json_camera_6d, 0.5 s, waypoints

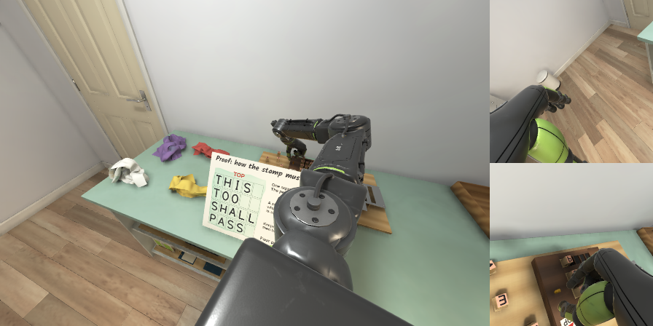R 252 -29 852, 1 76 65, 94 -22 25, 10, tips 15 29 124, 15 64 125, 6 44 72, -10 40 65, -22 40 58. L -571 229 103, 0 76 65, 87 32 -38, 96, tips 15 12 123, 21 -106 124, 4 -106 125, -13 -107 122, -28 -104 102. Base. Head -60 40. Camera 615, 0 -76 -65
{"right": {"position": [0.252, -0.029, 0.852], "rotation": [-0.332, -0.609, 0.720, 0.943, -0.221, 0.248], "gripper": 0.010, "thumb": [0.015, 0.029, 0.124], "index": [0.015, 0.064, 0.125], "middle": [0.006, 0.044, 0.072], "ring": [-0.010, 0.040, 0.065], "little": [-0.022, 0.040, 0.058]}, "left": {"position": [-0.571, 0.229, 0.103], "rotation": [0.497, -0.561, 0.662, 0.868, 0.320, -0.380], "gripper": 0.096, "thumb": [0.015, 0.012, 0.123], "index": [0.021, -0.106, 0.124], "middle": [0.004, -0.106, 0.125], "ring": [-0.013, -0.107, 0.122], "little": [-0.028, -0.104, 0.102]}, "base": [0.000, 0.000, 0.000], "head": [-1.052, 0.701]}

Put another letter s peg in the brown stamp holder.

{"right": {"position": [0.205, -0.025, 0.849], "rotation": [0.267, -0.623, 0.736, 0.964, 0.172, -0.204], "gripper": 0.010, "thumb": [0.015, 0.029, 0.124], "index": [0.015, 0.064, 0.125], "middle": [0.006, 0.044, 0.074], "ring": [-0.010, 0.040, 0.066], "little": [-0.021, 0.039, 0.060]}, "left": {"position": [-0.571, 0.229, 0.103], "rotation": [0.496, -0.562, 0.662, 0.868, 0.319, -0.380], "gripper": 0.096, "thumb": [0.015, 0.012, 0.123], "index": [0.021, -0.106, 0.124], "middle": [0.004, -0.106, 0.125], "ring": [-0.013, -0.107, 0.122], "little": [-0.028, -0.104, 0.102]}, "base": [0.000, 0.000, 0.000], "head": [-1.050, 0.700]}
